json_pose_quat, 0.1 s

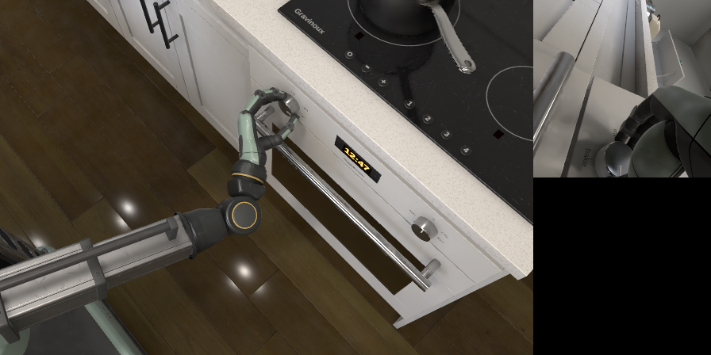R 110 804 817, 6 100 -2, -96 6 29, 37, tips 16 21 124, 21 74 126, 4 72 126, -12 65 122. Camera 458 442 1634, -30 27 -92, 68 74 0
{"arm": {"position": [0.110, 0.804, 0.817], "rotation": [0.433, -0.410, 0.585, 0.550], "gripper": 0.037, "thumb": [0.016, 0.021, 0.124], "index": [0.021, 0.074, 0.126], "middle": [0.004, 0.072, 0.126], "ring": [-0.012, 0.065, 0.122]}}

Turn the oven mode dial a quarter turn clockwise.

{"arm": {"position": [0.115, 0.782, 0.817], "rotation": [0.452, -0.428, 0.570, 0.536], "gripper": 0.039, "thumb": [0.016, 0.019, 0.124], "index": [0.021, 0.076, 0.126], "middle": [0.004, 0.074, 0.126], "ring": [-0.012, 0.068, 0.122]}}
